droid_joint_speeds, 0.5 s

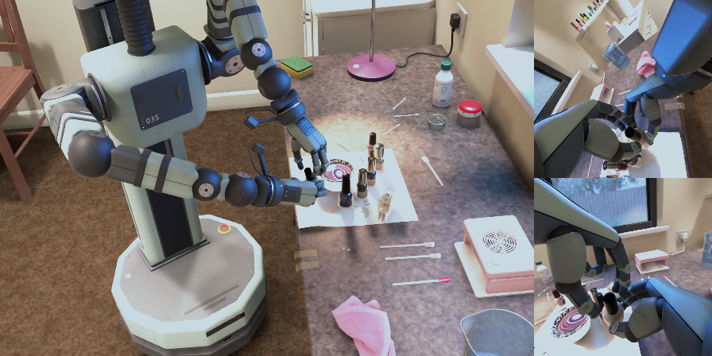R joints 104 10 59 79 -4 -18 -8, 510 175 117, -47 70 -53, 84 55 -1, 20, tips 5 20 104, 22 52 106, 6 54 107, -9 36 47. L joints 163 -4 12 120 16 -8 21, 499 172 157, 0 -1 -100, -97 -26 0, 29, tips 13 -19 105, 20 -60 106, 5 -61 106, -9 -34 55. Torso joints 574. Camera 1313 -381 955, -67 37 -64, 53 84 -8

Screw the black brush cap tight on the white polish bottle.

[0.00, 0.00, 0.00, 0.00, 0.00, 0.00, 0.00, 0.92, -0.002, -0.010, 0.005, 0.001, 0.004, 0.002, -0.001, 0.007, 0.005, 0.000, 0.000, 0.000, 0.00, -0.01, 0.01, 0.01, 0.00, 0.00, 0.02, 0.83, 0.000, -0.008, 0.000, 0.000, 0.013, 0.001, 0.000, 0.009, 0.001, 0.000, 0.002, 0.001, 0.000]
